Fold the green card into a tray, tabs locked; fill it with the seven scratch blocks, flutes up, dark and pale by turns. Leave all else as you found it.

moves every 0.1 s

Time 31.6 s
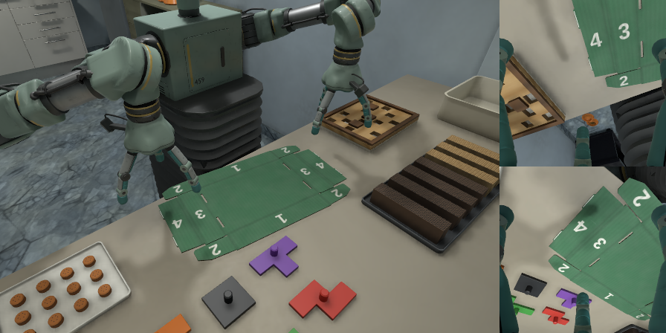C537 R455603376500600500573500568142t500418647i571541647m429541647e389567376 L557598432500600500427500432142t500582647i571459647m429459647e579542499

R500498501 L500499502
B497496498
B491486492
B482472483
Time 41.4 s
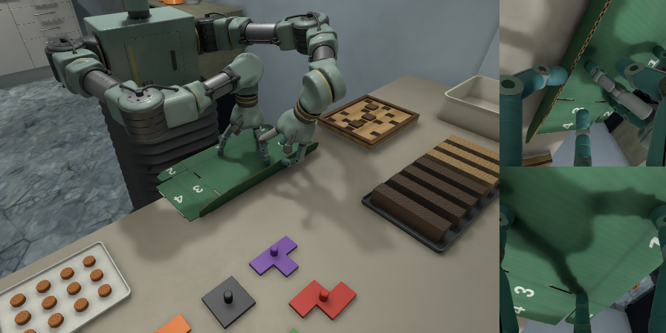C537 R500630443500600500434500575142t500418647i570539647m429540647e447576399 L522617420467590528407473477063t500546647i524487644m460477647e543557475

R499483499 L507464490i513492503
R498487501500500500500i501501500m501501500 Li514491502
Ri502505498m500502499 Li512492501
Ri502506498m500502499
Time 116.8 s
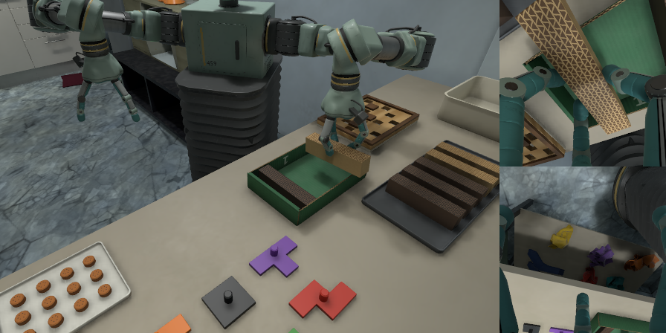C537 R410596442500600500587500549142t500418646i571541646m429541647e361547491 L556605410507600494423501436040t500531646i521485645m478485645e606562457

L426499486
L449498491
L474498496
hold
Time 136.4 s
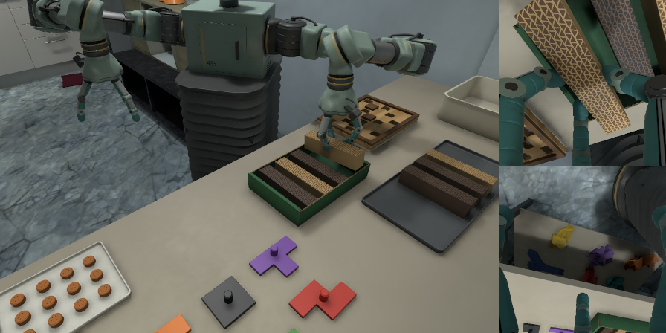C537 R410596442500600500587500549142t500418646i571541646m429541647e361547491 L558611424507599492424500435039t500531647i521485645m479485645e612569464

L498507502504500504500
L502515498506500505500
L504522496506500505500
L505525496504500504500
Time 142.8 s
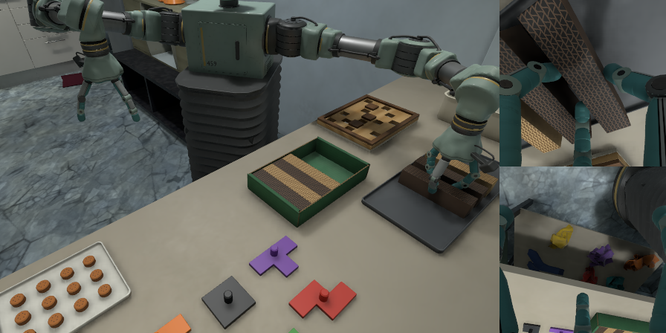C537 R410596442500600500587500549142t500418646i571541646m429541647e361547491 L617622396501600500422500438049t500532647i529484647m472483647e613570467

Lt500497499i498501499m502502499
Lt500494498i495503498m506504498
Lt500490497i492506497m509506497
L499497501t500489497i491507497m510507497
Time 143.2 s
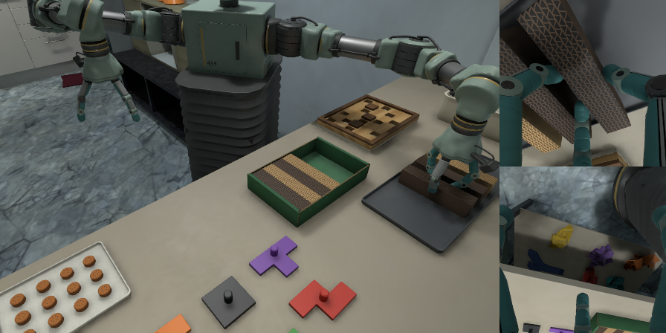C537 R410596442500600500587500549142t500418646i571541646m429541647e361547491 L617622396501600500422500438044t500531647i525484646m476484646e613570467

L499491501t500489497
L499482501m506507497
L498467502i495507498m504508498
L493455504i496507498
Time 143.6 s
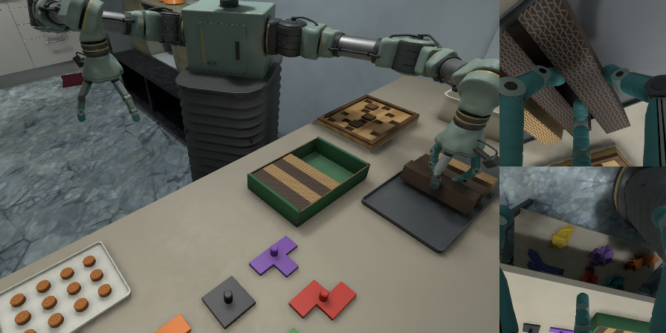C537 R410596442500600500587500549142t500418646i571541646m429541647e361547491 L617618396501600500422500438040t500531647i523485646m479485646e613569466

L473456510499500499500
L451467517498500498500
L433482523498499498500i497508498m503509498
L427492526498499498500
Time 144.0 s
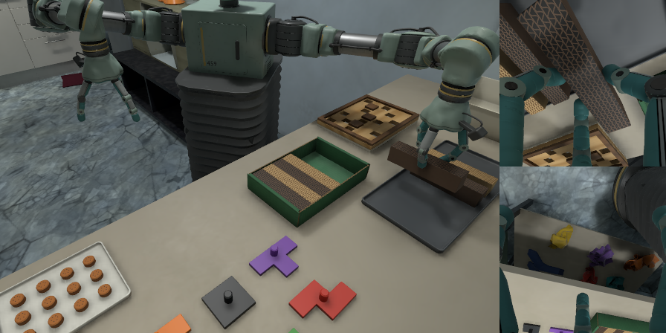C537 R410596442500600500587500549142t500418646i571541646m429541647e361547491 L604605401503600498422501438040t500531647i523485646m478485646e614566469

L423497527498499498500i493506497m507506497
L422499527498499498500
L422499527498499499500
L422500527498499499500
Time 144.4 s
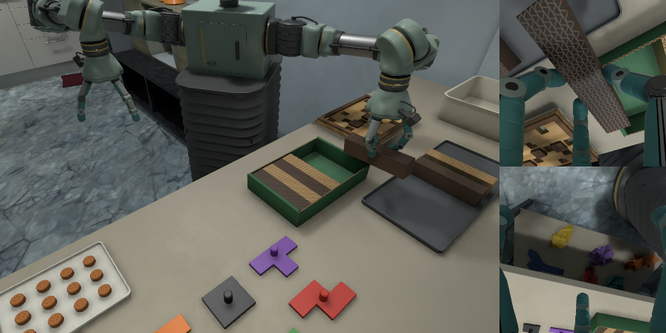C537 R410596442500600500587500549142t500418646i571541646m429541647e361547491 L577605410506600495423501437039t500531647i521485645m480485645e614567467

L425500527498499499500
L431500525498499499500
L453499517
Li496506497m504507497
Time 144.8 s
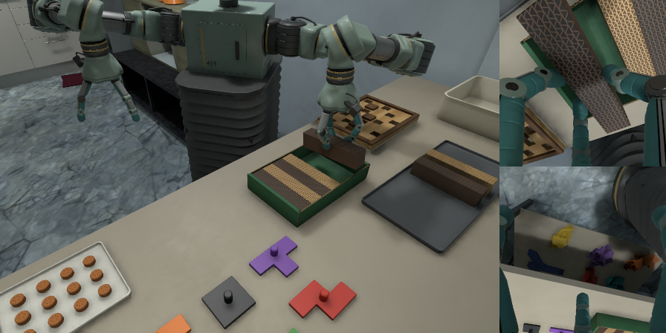C537 R410596442500600500587500549142t500418646i571541646m429541647e361547491 L553605418508599492423501436038t500531647i521485645m480485645e607567458

L495498503
hold
hold
hold
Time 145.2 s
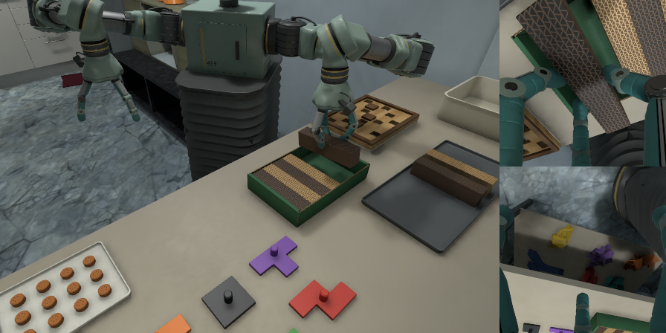C537 R410596442500600500587500549142t500418646i571541646m429541647e361547491 L552605419507599492423500436038t500531647i521485644m480485645e606567457

Li497507499
L499499501
hold
L499499501i496507498m503508498
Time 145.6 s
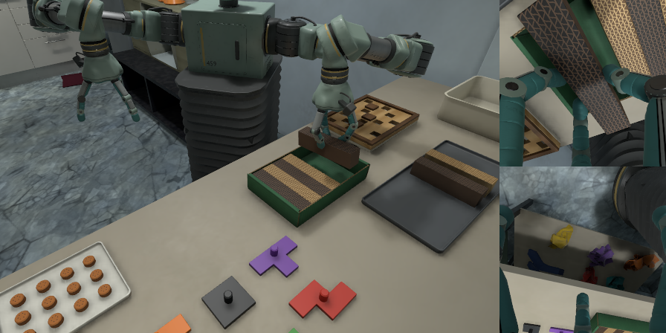C537 R410596442500600500587500549142t500418646i571541646m429541647e361547491 L552605419507599492423500436038t500531647i521485645m480485645e606567457

hold
hold
L500510501499500500500e500501501
L500520501e502507502
L497521504
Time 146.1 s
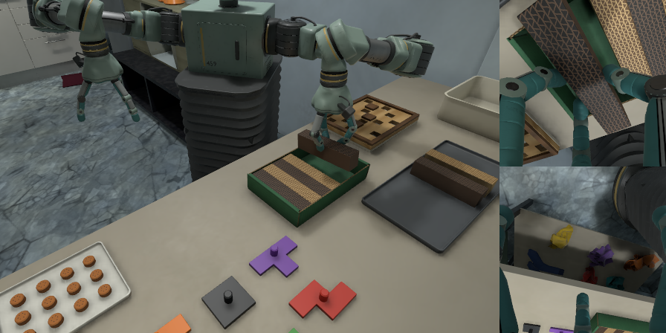C537 R410596442500600500587500549142t500418646i571541646m429541647e361547491 L552607418507599492423500436038t500531647i521485645m480485645e607568458

L495512507
L495506506502500502500
L498507503504500504500
L502515499506500505500i495505498m505506498
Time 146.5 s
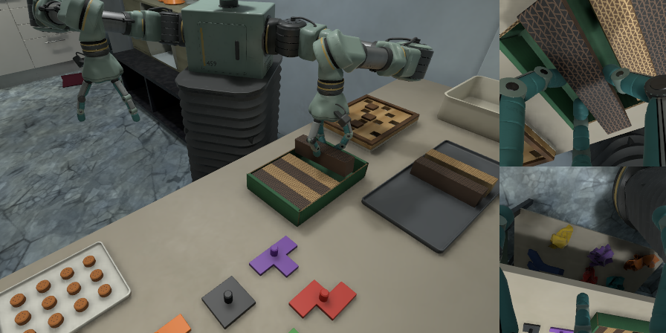C537 R410596442500600500587500549142t500418646i571541646m429541647e361547491 L551612420506600493423500436038t500531647i521485645m480485645e607570458

L504522497506500505500
L505525496504500504500
L504523497
L502514498
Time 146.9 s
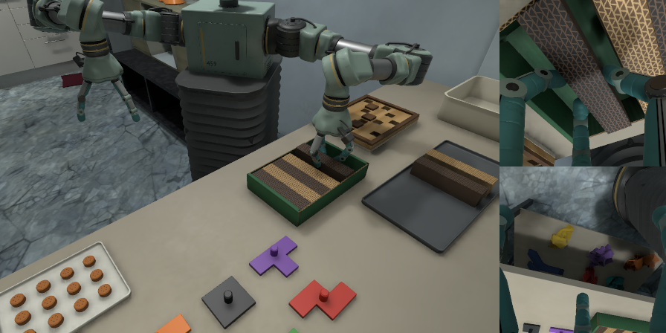C537 R410596442500600500587500549142t500418646i571541646m429541647e361547491 L552620419500600500423500436038t500531647i520485645m480485645e608574460

hold
hold
Li496507497m505507497
hold
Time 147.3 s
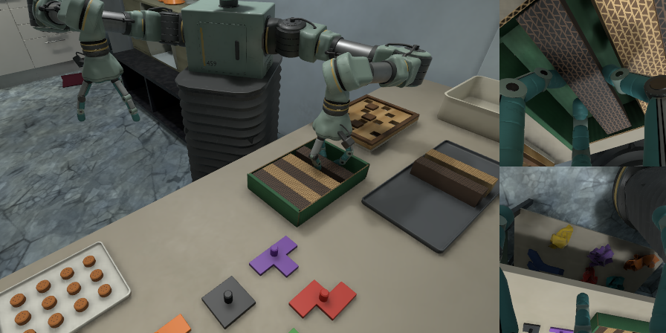C537 R410596442500600500587500549142t500418646i571541646m429541647e361547491 L552623418500600499423499436038t500531647i520484645m480485645e608574460

Lt500492498i497505498m504505498
L499498501498500502500t500497499i499502500m501502500
L499496502494500506500t500501500i501499500m499500500
L501494503487500515500t500502500i502499500m498499500
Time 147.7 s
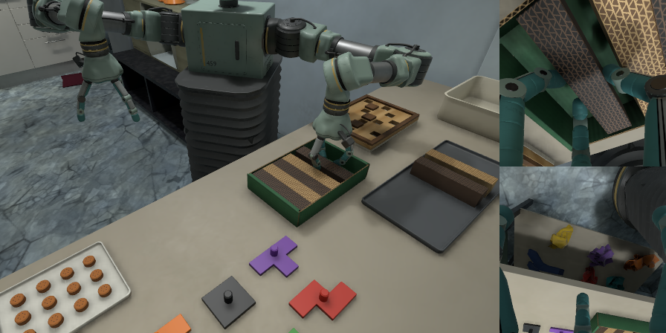C537 R410596442500600500587500549142t500418646i571541646m429541647e361547491 L552623418499600498423498436039t500532647i520484645m480485645e610574461

L503493505481500522500t500503500i503498500m496498500
L497493500482500521500t500504499i504498500m496498500
L487496491488500514500t500504500i507498501m493498501
L482498487494500507500t500502500i507499501m493499501
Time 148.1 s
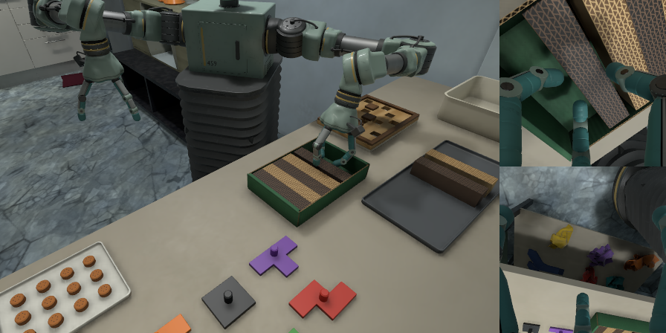C537 R410596442500600500587500549142t500418646i571541646m429541647e361547491 L551621417475594478428467439048t500537647i524482645m476482645e618573475

L487500490t500499500i506500501
L496496497500500500500t500499500m496500501
L501491502502500498500i503501501m497500501
L503481504506500493500m497500501
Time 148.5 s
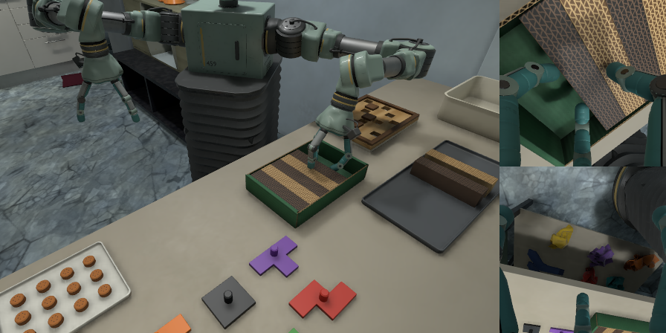C537 R410597441500600500587500549142t500418646i571541646m429541647e361547491 L548620414474594478428466440055t500536647i530482646m470482647e617574473

L503471503511500487500m499500500
L518470501511500486500
L540478500508500490500
L563489501505500494500
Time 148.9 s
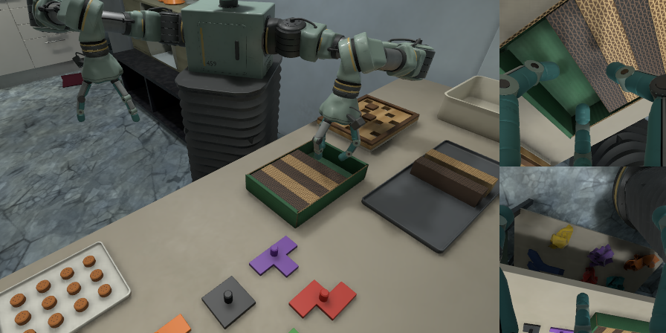C537 R410596441500600500587500549142t500418646i571541646m429541647e361547491 L551613415486598488425481437056t500536647i531482647m469482647e613572466

L574495502503500496500
L576498501503500497500
L575499500503500497500
L574499499503500496500
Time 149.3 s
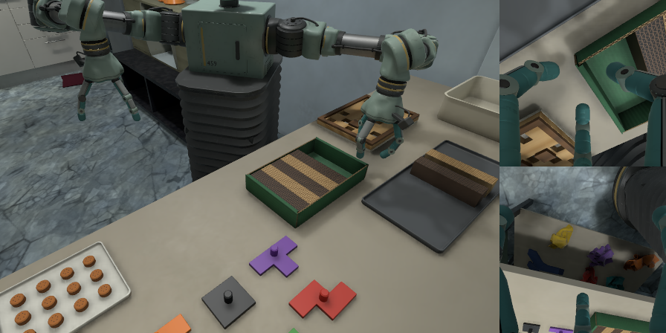C537 R410596442500600500587500549142t500418646i571541646m429541647e361547491 L581611415491599493424488436056t500536647i532482647m469482647e620570479

L573498500502501496500
L574498500502501496500
L575498501502501496500
L574498500503500496500
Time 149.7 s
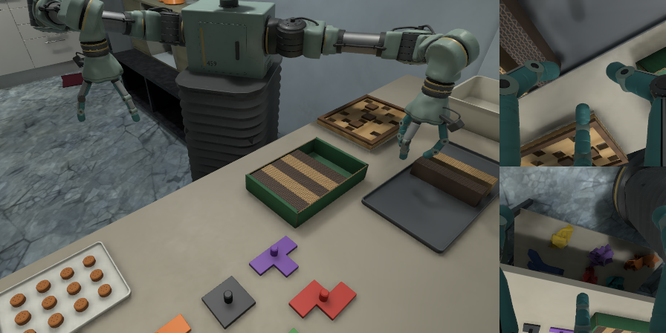C537 R410596442500600500587500549142t500418646i571541646m429541647e361547491 L604611414494600495423492436056t500536647i532482647m469482647e622569484

L573498500503500496500
L571498499503500496500
L568498500502501496500
L550498500
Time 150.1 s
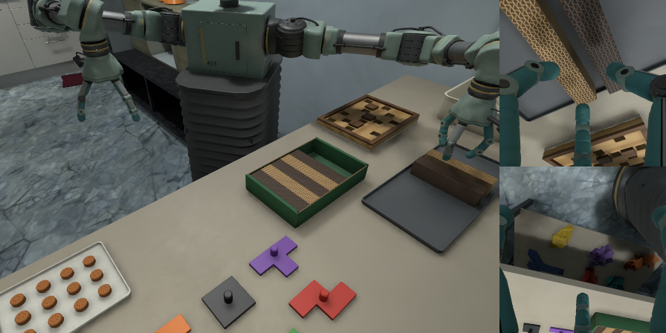C537 R410596442500600500587500549142t500418646i571541646m429541647e361547491 L633611414498600500423498436056t500536647i532482647m469482647e621569481

L527498501
L507498500500500498500
hold
L498498500500500499500
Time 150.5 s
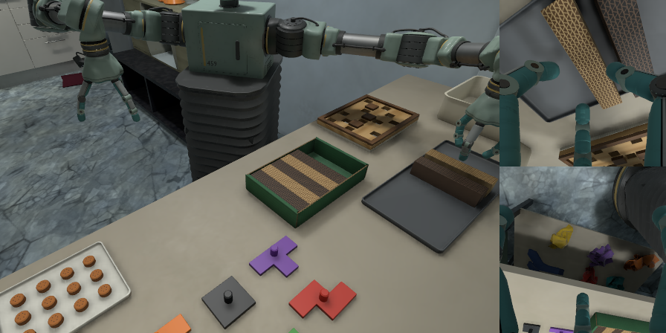C537 R410596442500600500587500549142t500418646i571541646m429541647e361547491 L640611414500600500423500436056t500536647i532482647m469482647e620569479

hold
hold
L498510502500502500500t500501500i501499500m499499500
L497521502500503500500t500502500m498499500
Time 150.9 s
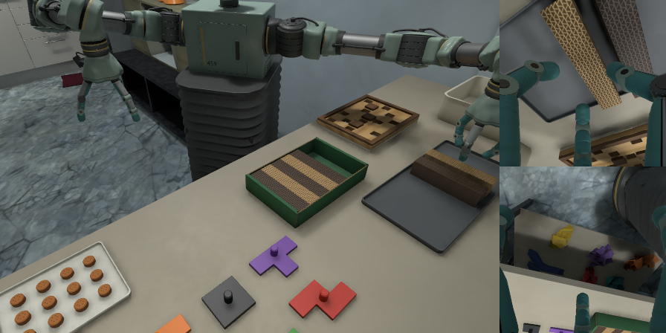C537 R410596442500600500587500549142t500418646i571541646m429541647e361547491 L640612413500600500422500437056t500536647i532482647m469482647e620569479

L497526502
L498522501t500501500
L499517502
L499512502
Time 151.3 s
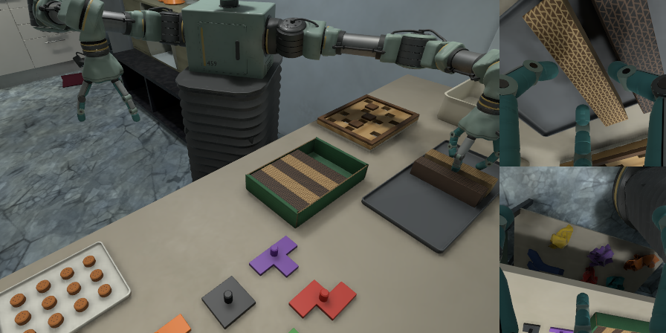C537 R410596442500600500587500549142t500418646i571541646m429541647e361547491 L640620413500600500421500439059t500538647i532482647m467481647e621570481

L499507502
hold
hold
L500498501
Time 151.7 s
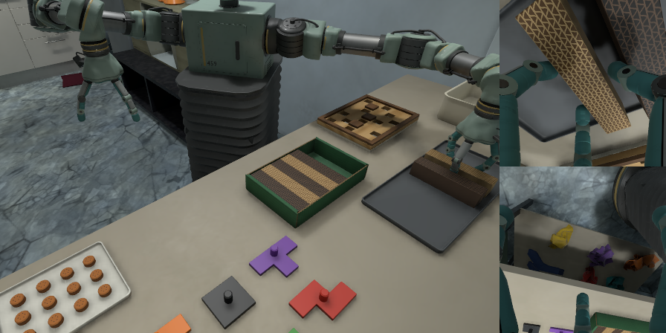C537 R410596442500600500587500549142t500418646i571541646m429541647e361547491 L640623414500600500421500439059t500538647i532481647m467481647e621570481

hold
hold
Lt500495500i496502500m504502500
Li495503500
Lt500494500m504503500
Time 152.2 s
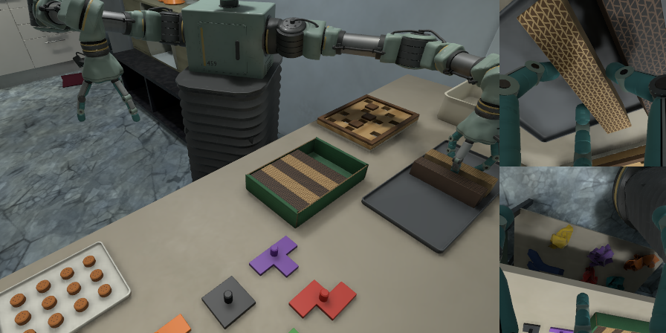C537 R410596442500600500587500549142t500418646i571541646m429541647e361547491 L640623414500600500421500438055t500536647i531482647m469482647e621570481

Lt500494500i495503500m504503500
Lt500498500i496502500m504503500
Lt500500499i500500499m505503500
Lt500495498i496503498m504503498
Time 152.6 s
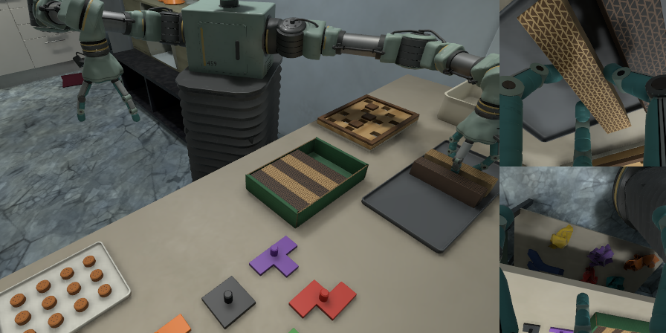C537 R410596442500600500587500549142t500418646i571541646m429541647e361547491 L640623414500600500421500439047t500533647i527484647m473484647e621570481

Lt500491497i492506497m507504497
L499497501t500488497i489508496m508506496
L499491501i491507497
L499482501t500489497i494507497
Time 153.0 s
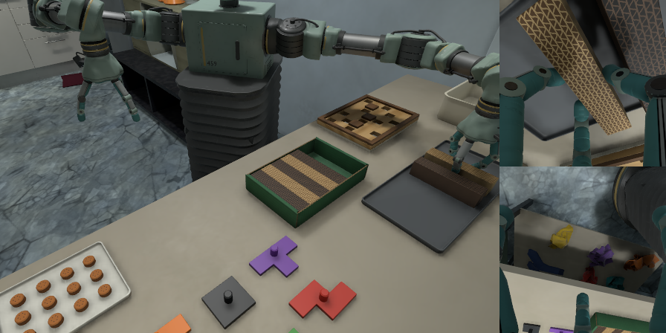C537 R410596442500600500587500549142t500418646i571541646m429541647e361547491 L640622413500600500421500439041t500531647i522485645m477485645e621570481

L498467501t500490497i493506497m507506497
L493455502
L472456504499500499500
L450466507498499499500
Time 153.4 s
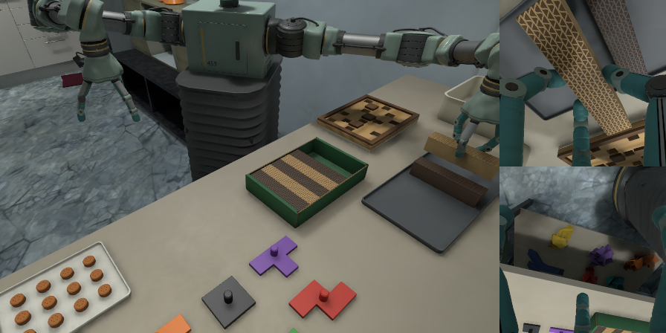C537 R410596442500600500587500549142t500418646i571541646m429541647e361547491 L635608414500600499421500439039t500531647i521485645m479485645e620569480

L430482509498499498500
L423492511498499498500i496507498m504506498
L419498511498499498500
L418500510
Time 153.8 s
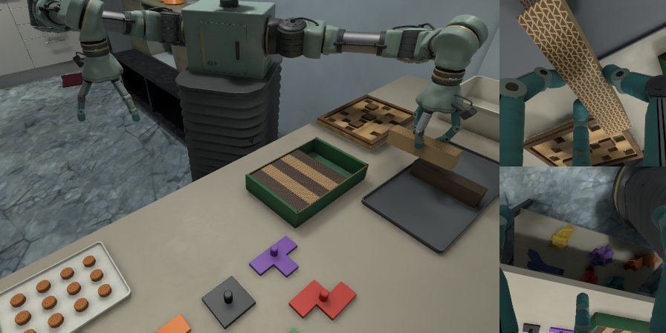C537 R410596442500600500587500549142t500418646i571541646m429541647e361547491 L608605417504600496422501438039t500531647i520485645m479485645e622568485

L418500510498499499500
L418500510498498499500
Re501499499 L418499510e486503467
L419499510498499499500
